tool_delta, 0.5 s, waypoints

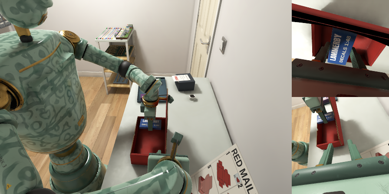R 57 508 356, 7 62 78, 100 0 -9, 39. L 8 596 591, -1 100 0, -11 0 -99, 55. Base. Camera 1552, -2 60 80, 100 3 0

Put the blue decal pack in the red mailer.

R500500500 L500502552500500500498 B500500500
